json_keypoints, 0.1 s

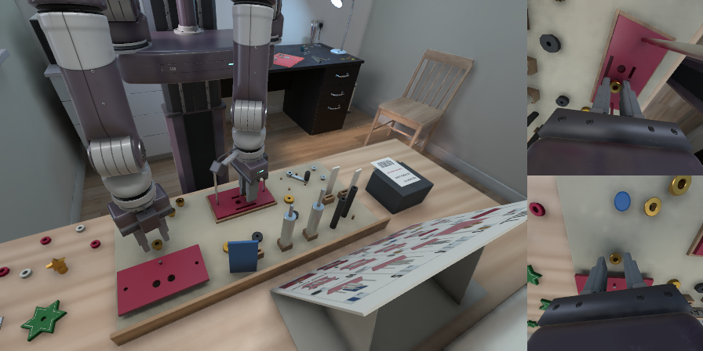R 448 -237 44, 0 1 -100, -25 97 0, 31. L 402 2 47, 0 1 -100, -99 -16 0, 21. Base. Camera 815 -184 497, -67 37 -65, 44 90 5
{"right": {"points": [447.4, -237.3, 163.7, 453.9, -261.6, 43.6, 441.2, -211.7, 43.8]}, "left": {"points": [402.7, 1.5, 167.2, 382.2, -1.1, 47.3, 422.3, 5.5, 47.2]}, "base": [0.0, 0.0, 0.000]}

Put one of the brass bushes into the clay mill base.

{"right": {"points": [447.6, -235.9, 153.6, 454.4, -260.2, 33.5, 441.7, -210.3, 33.7]}, "left": {"points": [403.0, 1.5, 162.4, 392.5, 0.5, 42.4, 412.8, 3.8, 42.4]}}
